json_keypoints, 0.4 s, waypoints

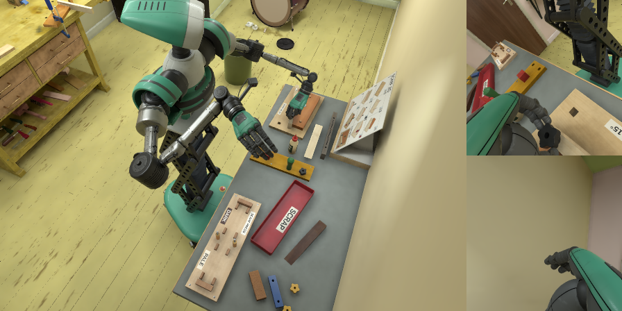R 480 -297 610, 81 -14 -57, 32 -71 63, 96, tips 15 -12 123, 21 106 124, 4 106 125, -13 107 122, -28 104 102. L 410 361 90, 0 0 -100, 28 96 0, 34, tips 15 -22 124, 24 -71 125, 6 -71 126, -10 -43 56, -22 -42 51. Base. Camera 627 -888 1375, -25 54 -81, 91 42 0
{"right": {"points": [382.9, -280.3, 678.3, 461.5, -256.2, 573.5, 498.3, -338.6, 646.3], "thumb": [15.0, -12.0, 123.1], "index": [21.1, 105.7, 124.2], "middle": [4.0, 106.3, 125.3], "ring": [-12.5, 106.7, 121.6], "little": [-28.1, 104.4, 102.2]}, "left": {"points": [410.0, 360.2, 209.8, 417.3, 386.4, 89.9, 402.1, 334.9, 89.8], "thumb": [14.9, -22.0, 124.4], "index": [23.9, -70.6, 125.3], "middle": [6.2, -70.9, 125.8], "ring": [-9.8, -43.4, 55.5], "little": [-22.2, -42.3, 50.7]}, "base": [0.0, 0.0, 0.000]}

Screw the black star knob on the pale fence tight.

{"right": {"points": [381.9, -280.7, 679.1, 460.2, -255.6, 574.2, 497.7, -338.1, 646.7], "ring": [-12.6, 106.7, 121.6]}, "left": {"points": [409.1, 361.2, 209.7, 391.3, 389.2, 90.0, 425.3, 334.5, 89.5], "thumb": [14.9, -16.4, 124.4], "index": [23.9, -76.3, 125.3], "middle": [6.2, -76.4, 125.8], "ring": [-9.7, -41.1, 63.0], "little": [-21.4, -39.2, 55.6]}, "base": [0.0, -0.1, 0.000]}
